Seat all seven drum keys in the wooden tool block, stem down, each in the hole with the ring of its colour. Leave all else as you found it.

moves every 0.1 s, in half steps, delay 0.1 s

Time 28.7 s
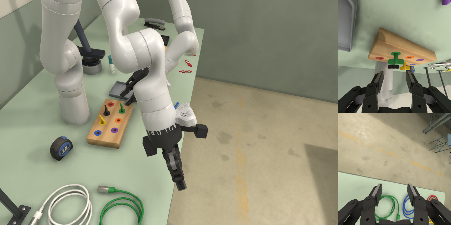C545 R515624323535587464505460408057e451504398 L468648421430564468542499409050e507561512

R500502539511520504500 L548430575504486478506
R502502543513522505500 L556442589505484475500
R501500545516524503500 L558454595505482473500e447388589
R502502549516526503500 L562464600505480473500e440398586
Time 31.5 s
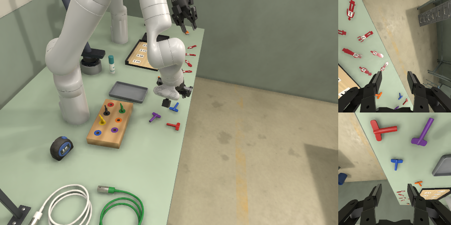C545 R518648430521585549407502536057e476516429 L534624529547585475568447450056e450498575

R500544512504508501500
R501536504502504498500
R500526500
R498512500
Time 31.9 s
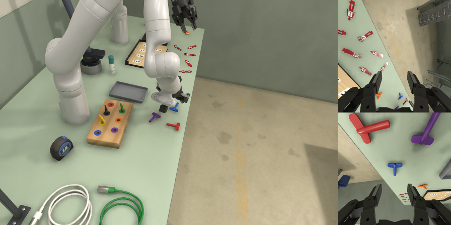C545 R518657433523583551409500541057e485522430 L534624529547585475568447450056e450498575

hold
hold
hold
R500518500
R502536500
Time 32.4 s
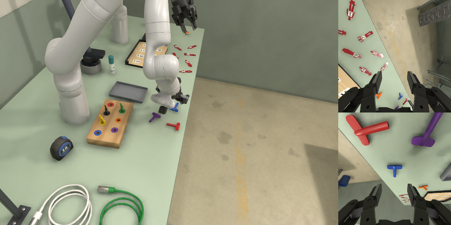C545 R518658433523583551409500541057e487525430 L534624529547585475568447450056e450498575

R500544500
R500540500
R498534500
R500526500
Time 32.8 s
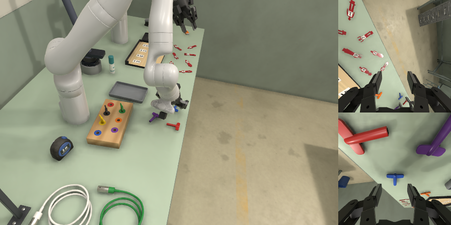C545 R518666433523583551409500541057e494530429 L534624529547585475569447450056e450498575

R500516500
R500508500
R500502500
R500502500500500500477
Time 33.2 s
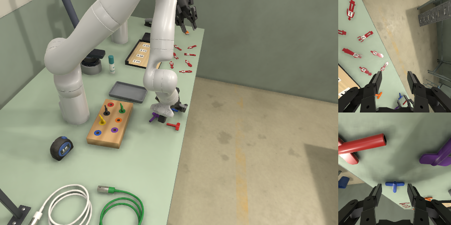C545 R518670433523583551409500541057e497534429 L534624529547585475568447450056e450498575

hold
hold
hold
hold
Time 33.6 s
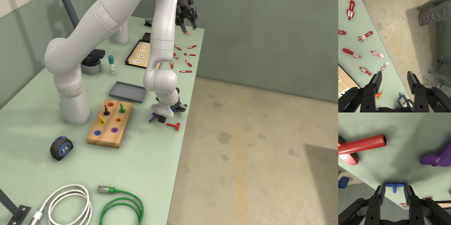C545 R518670433523583551409500541041e497534429 L534624529547585475569447450056e450498575

hold
R498480500500502500500
R496460497500504502490e465464509
R489454492496506507500
R482462488497508514500
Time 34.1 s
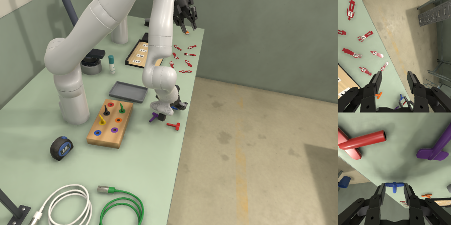C545 R518665432523583550410499543041e491528430 L534624529547585475569447450056e450498575

R477468483496512518500
R473472480496514520500
R471474480494516521500
R469478480493516523500
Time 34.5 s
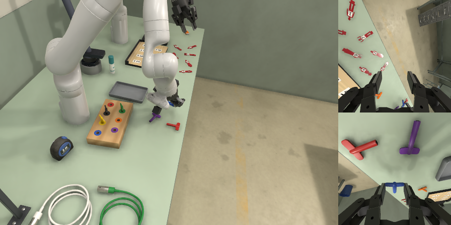C545 R513658429518587546414491551041e484522431 L534624529547585475569447450056e450498575

R467482479493516523500
R468484477495518524500
R466486475495520525500
R462486474492520529500
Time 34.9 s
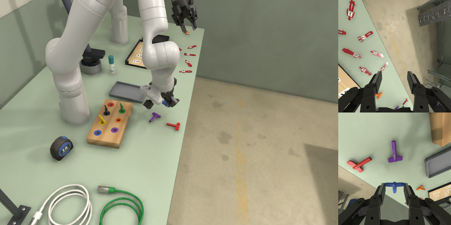C545 R506654424509591540425480563041e478518434 L534624529547585475569447450056e450498575

R458486473492522531500
R457488471492524531500
R452488466493526535500e520520522
R446490463492528539500e531528520
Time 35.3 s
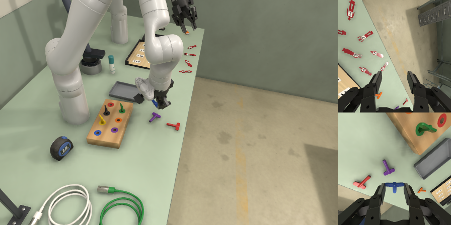C545 R496650417494594534446468578041e477519439 L534624529547585475569447450056e450498575

R442490462491530543500
R439494459489532545500
R439494459489534545500
R439496459489534545500
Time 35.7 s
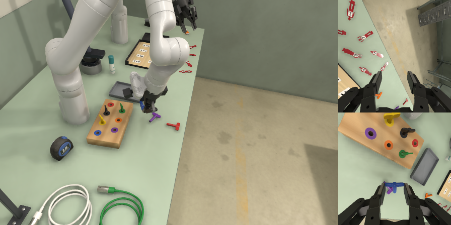C545 R485648410475592531473463589041e483524441 L534624529547585475569447450056e450498575

R439498459491534545500
R439500459491534543500
R439500459491534543500
R439500459489532543500
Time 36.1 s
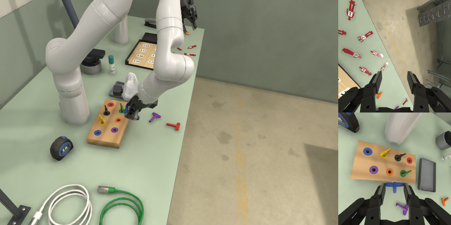C545 R470647400453582534513468594041e500539436 L534624529547585475568447450056e450498575

R438502461489532545500
R440504462489534543500
R444504464492532539500
R449504467493528535500
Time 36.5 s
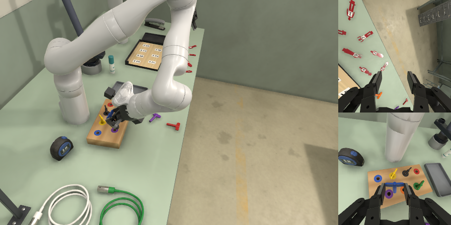C545 R458647392440569540541483590041e511553428 L534624529547585475568447450056e450498575

R460506474494522529500
R469510480496516522500
R484516489496508511500
R495520497
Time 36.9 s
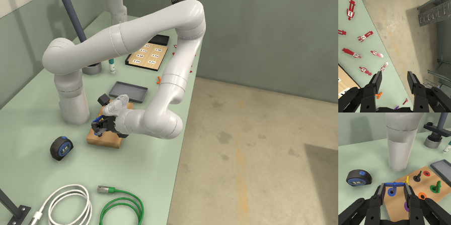C545 R449649386434557549558498581041e518568415 L534624529547585475568447450056e450498575

R500514500
R500504500500500500500
hold
hold
R500500500
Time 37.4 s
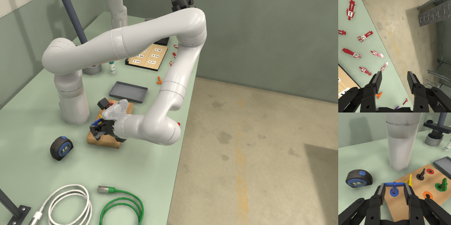C545 R448652385433556549559500581041e519571414 L534624529547585475568447450056e450498575

R498502500
R496506501
R498508502
R500510500
R500512498
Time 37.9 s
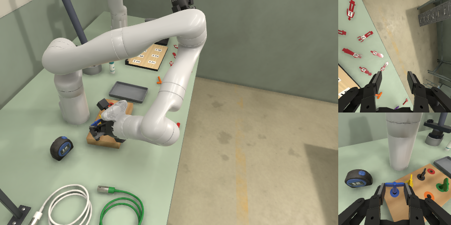C545 R448653386433556549559500580041e520572414 L534624529547585475569447450056e450498575

R500512500
R500510500
R500510500
R500512500
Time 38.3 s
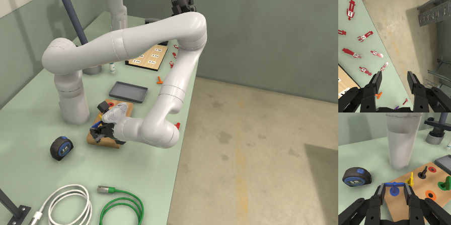C545 R448655385433556549559500581041e520574413 L534624529547585475569447450056e450498575

R500512500
R500510500
R500510500
R500510500
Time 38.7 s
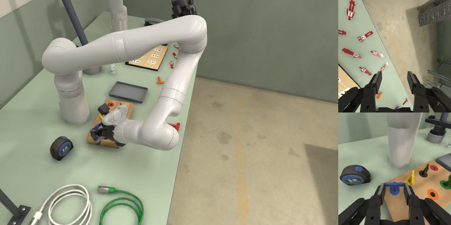C545 R448658385433556549559500581041e521576413 L534624529547585475568447450056e450498575

R500510500
R500508500
R500506500
hold
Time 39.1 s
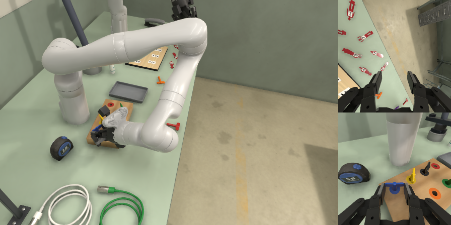C545 R448660385433556549559500581041e521577412 L534624529547585475568447450056e450498575

hold
R500502500500500500510
R500502500500500500509
hold
hold
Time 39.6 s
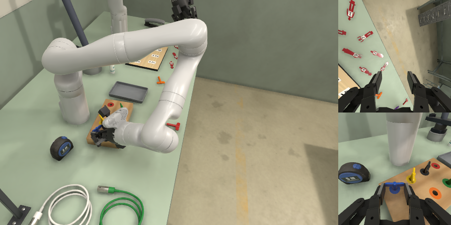C545 R448660385433556549559500581050e521578412 L534624529547585475569447450056e450498575

R500486500
R500464500
R506452509503494495500e487456524
R517452528509486485500e479436545
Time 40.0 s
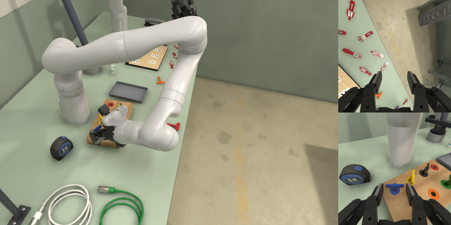C545 R448657385433556549559500581050e520575413 L534624529547585475569447450056e450498575

R526460544515476476500e469420561
R532474555520470471500
R535486560523466468506
R538490563523466466500
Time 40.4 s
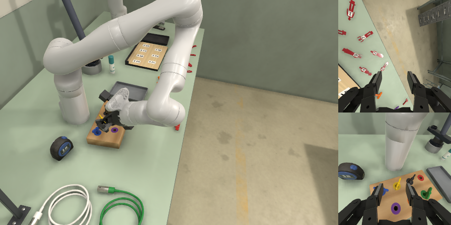C545 R453648394435562545544482588050e514558425 L534624529547585475569447450056e450498575

R540492563523466466500
R538494565523466466500
R536494562523468466500
R538496563523468466500
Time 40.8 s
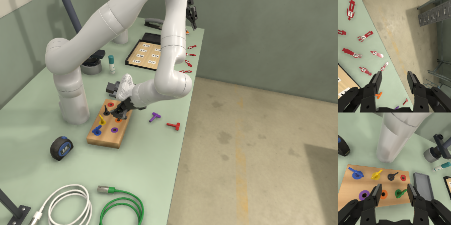C545 R461647408441570540512459590056e501542438 L534624529547585475569447450056e450498575

R538496563523466466500
R538498563523466466500
R538498563523468466500
R538498565523468466500
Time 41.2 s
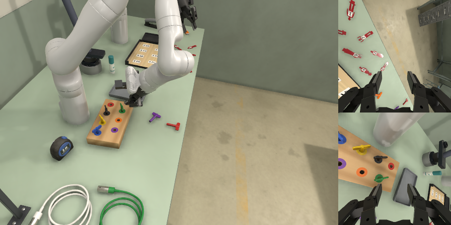C545 R470646422450577539477444580056e488529443 L534624529547585475569447450056e450498575

R538500565524468464500
R538500563524468464500
R538502563523468466500
R538502563523468466500
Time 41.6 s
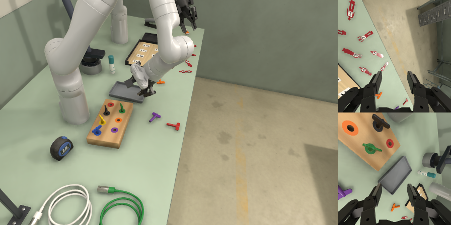C545 R478646437460581542444442559056e479521444 L534624529547585475569447450056e450498575

R538504563524468464500e477486502
R538504563524468464500
R538506563523468466500
R539508559521470465500
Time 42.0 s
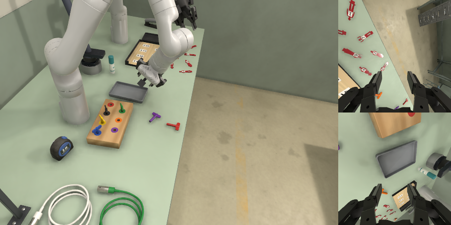C545 R487647453471582549416454527056e474518444 L534624529547585475569447450056e450498575

R536508556521472467500
R534510556520472469500
R533512551520474469500
R531514551520474471500
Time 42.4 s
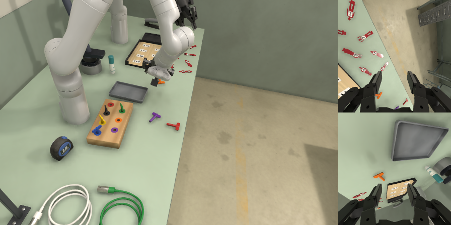C545 R495649466478580556404473500056e476520443 L534624529547585475569447450056e450498575

R530518545518476473500
R527518540515480476500
R522520531512484480500e525522507
R515522525511488486500
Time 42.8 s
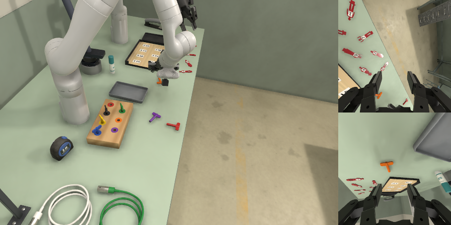C545 R500652475481576562402491482056e480523443 L534624529547585475569447450056e450498575

R509522516508492491500
R505520505503496495500
R502516500
R500508500
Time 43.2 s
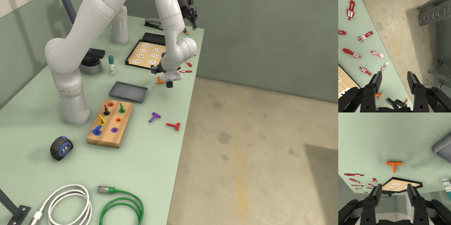C545 R502657479483574565403500474056e485527445 L534624529547585475568447450056e450498575

hold
hold
hold
R500518500
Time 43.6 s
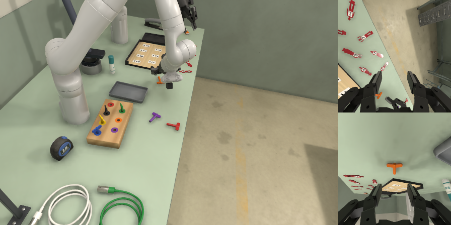C545 R502658479483574565403500474056e486528445 L534624529547585475569447450056e450498575

R500536500
R500544500
R502540500
R500534500
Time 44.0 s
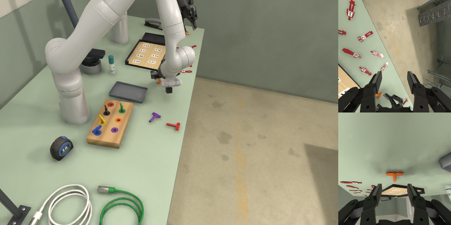C545 R503665479483574565403500474056e490533446 L534624529547585475569447450056e450498575

R500524500
R500514498
R500508500
R500504500
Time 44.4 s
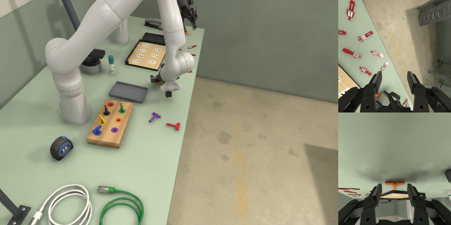C545 R503670479483574565403500474056e494537446 L534624529547585475568447450056e450498575

R500502500500500500477
hold
hold
hold
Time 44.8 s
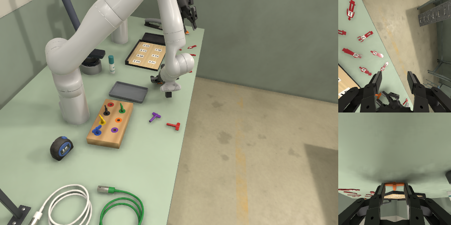C545 R503670479483574565403500474041e495538446 L534624529547585475568447450056e450498575

hold
hold
R498476498
R497452495496502499500e459456502
R493436484488504500500e431434507
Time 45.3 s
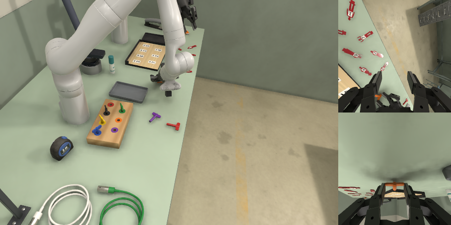C545 R502665478484575564403500475041e491533446 L534624529547585475568447450056e450498575

R483436474481504502500e417428506
R479442461475506501500e409430504
R476452456471508502500
R474462456469510504500
